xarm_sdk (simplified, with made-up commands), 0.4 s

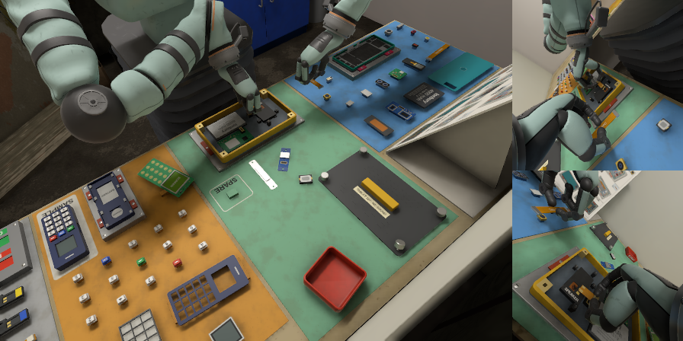R 314 10 28, -1 0 -100, 100 -1 -1, 1, tips 14 28 91, 16 45 92, 5 38 53. L 355 155 58, 0 0 -100, 0 100 0, 1, tips 15 -28 91, 16 -46 92, 5 -36 58. Base. Camera 771 -242 500, -53 28 -80, 57 82 -9
right.set_servo_cartesian([314.1, 10.3, 28.5, -179.7, 0.3, 89.5])
right.set_gripper_position(7)
right.move_thumb(14.4, 27.9, 90.8)
right.move_index(16.0, 44.7, 91.8)
right.move_middle(5.3, 37.7, 53.3)
left.set_servo_cartesian([355.4, 155.3, 58.5, 179.9, -0.1, 179.8])
left.set_gripper_position(7)
left.move_thumb(15.1, -27.9, 90.7)
left.move_index(15.5, -45.8, 92.1)
left.move_middle(5.5, -36.4, 58.3)
base.move(0.0, 0.0, 0.0)

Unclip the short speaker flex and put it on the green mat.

right.set_servo_cartesian([335.2, 19.1, 41.4, -179.8, 0.6, 96.7])
right.set_gripper_position(0)
right.move_thumb(15.4, 35.9, 86.8)
right.move_index(17.0, 37.7, 87.8)
right.move_middle(5.3, 37.7, 52.3)
left.set_servo_cartesian([355.3, 155.4, 58.5, 179.9, -0.1, 179.8])
left.set_gripper_position(0)
left.move_thumb(16.1, -32.8, 88.2)
left.move_index(16.8, -41.0, 89.3)
left.move_middle(5.5, -36.4, 58.2)
